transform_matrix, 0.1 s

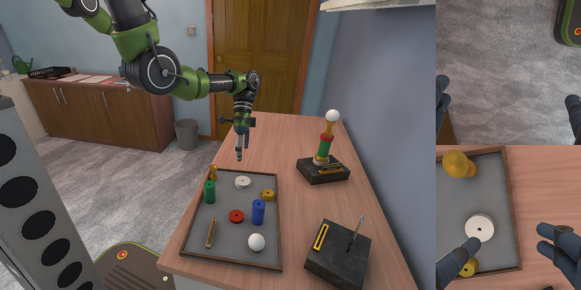R 410 -380 116, 4 0 -100, 98 21 4, 63, tips 0 -40 146, 12 40 147, -12 40 147. L 632 291 222, 0 0 -100, -100 0 0, 126, tips 0 75 145, 12 -74 147, -12 -74 147. Base. Camera -232 -612 535, 77 39 -50, 44 -90 -2
right matrix: -0.207 0.978 0.037 0.410 0.978 0.207 -0.001 -0.380 -0.009 0.036 -0.999 0.116; gripper: 0.063; thumb: 0.000 -0.040 0.146; index: 0.012 0.040 0.147; middle: -0.012 0.040 0.147
left matrix: 0.000 -1.000 -0.003 0.632 -1.000 0.000 0.000 0.291 0.000 0.003 -1.000 0.222; gripper: 0.126; thumb: 0.000 0.075 0.145; index: 0.012 -0.074 0.147; middle: -0.012 -0.074 0.147
base: 0.000 0.000 0.000

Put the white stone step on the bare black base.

right matrix: -0.250 0.968 0.000 0.366 0.968 0.250 0.003 -0.402 0.003 0.001 -1.000 0.094; gripper: 0.046; thumb: 0.000 -0.035 0.146; index: 0.012 0.036 0.147; middle: -0.012 0.036 0.147
left matrix: 0.000 -1.000 -0.002 0.632 -1.000 0.000 0.000 0.291 0.000 0.002 -1.000 0.222
